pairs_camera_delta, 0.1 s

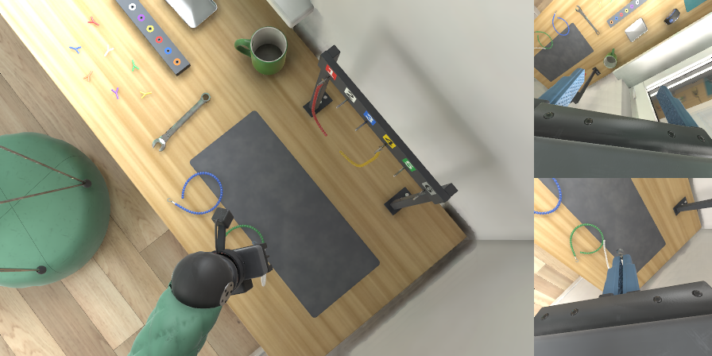R -20 136 978, 35 -7 93, 90 -24 -36, 3. L -126 -399 658, 0 11 99, 11 -99 11, 110. Camera 1200, 0 -11 -99

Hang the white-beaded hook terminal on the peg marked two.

R: position x=+8 y=-21 z=-15 rotation rx=+6.9 ry=+0.6 rz=+5.5 grip=+1 | L: position x=+0 y=+0 z=+0 rotation rx=+0.1 ry=+0.1 rz=+0.0
